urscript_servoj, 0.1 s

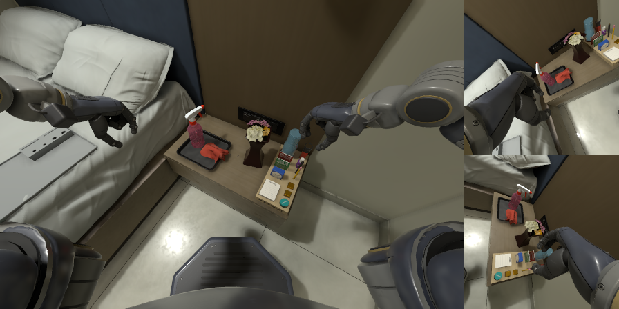R joints 80 98 -70 123 95 -67 20, 401 -219 406, 0 0 -100, 89 45 0, 35, tips 15 22 124, 24 72 125, 6 72 125, -10 41 66, -21 39 60. L joints 87 92 -62 118 99 -77 10, 392 273 430, 0 0 -100, -90 43 0, 20, tips 15 -22 124, 15 -72 126, 6 -43 74, -10 -40 66, -22 -39 60. Torso joints 255. Base. Head 0 54. Camera 104 0 754, 58 0 -81, 0 -100 0
servoj([1.4031, 1.7059, -1.2298, 2.1419, 1.6581, -1.1619, 0.3513]) # right
rq_move(162) # right
set_thumb([0.015, 0.022, 0.124]) # right
set_index([0.024, 0.072, 0.125]) # right
set_middle([0.006, 0.072, 0.125]) # right
set_ring([-0.010, 0.041, 0.066]) # right
set_little([-0.021, 0.039, 0.060]) # right
servoj([1.5107, 1.5996, -1.0837, 2.0630, 1.7360, -1.3452, 0.1663]) # left
rq_move(201) # left
set_thumb([0.015, -0.022, 0.124]) # left
set_index([0.015, -0.072, 0.126]) # left
set_middle([0.006, -0.043, 0.074]) # left
set_ring([-0.010, -0.040, 0.066]) # left
set_little([-0.022, -0.039, 0.060]) # left
set_torso([0.255])
set_base([0.000, 0.000, 0.0000])
set_head([-0.0011, 0.9501])

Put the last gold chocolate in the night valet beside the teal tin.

servoj([1.3910, 1.7475, -1.1686, 2.1250, 1.6994, -1.2030, 0.3952]) # right
set_thumb([0.015, 0.021, 0.124]) # right
rq_move(200) # left
set_middle([0.006, -0.043, 0.073]) # left
set_little([-0.021, -0.039, 0.060]) # left
set_base([0.000, 0.000, 0.0001])
